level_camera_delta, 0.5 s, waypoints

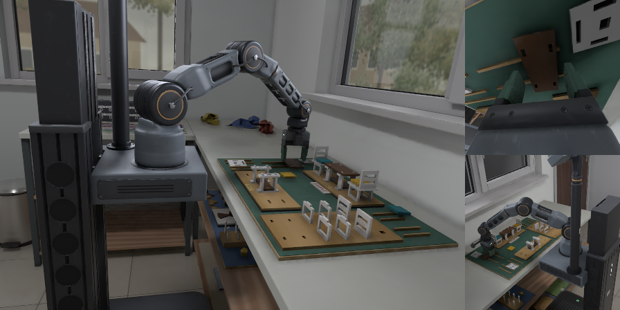R 262 323 1245, 0 100 0, 99 0 12, 70. Base. Camera 372, 2 26 97, 100 -6 0

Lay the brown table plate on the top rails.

R500511500500500500500 B500500500
